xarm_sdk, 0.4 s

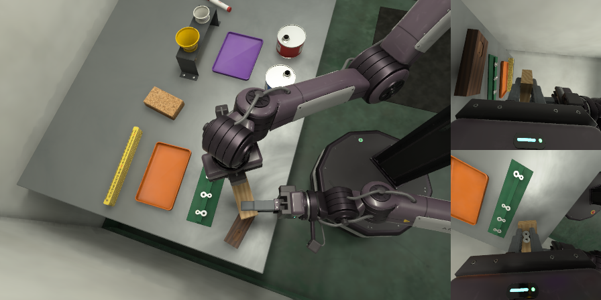R 601 -206 138, 0 1 -100, -96 27 0, 15. L 619 -131 116, 86 -52 0, 0 0 100, 20. Camera 655 -57 764, -10 -32 -94, -85 52 -9
right.set_servo_cartesian([601.2, -206.5, 138.3, -179.8, 0.3, -105.7])
right.set_gripper_position(118)
left.set_servo_cartesian([619.4, -131.0, 115.6, 90.1, 0.2, 59.0])
left.set_gripper_position(151)

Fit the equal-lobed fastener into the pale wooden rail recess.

right.set_servo_cartesian([601.5, -206.5, 137.4, -179.9, 0.4, -105.7])
right.set_gripper_position(234)
left.set_servo_cartesian([619.3, -130.9, 115.8, 90.2, 0.2, 58.9])
left.set_gripper_position(0)
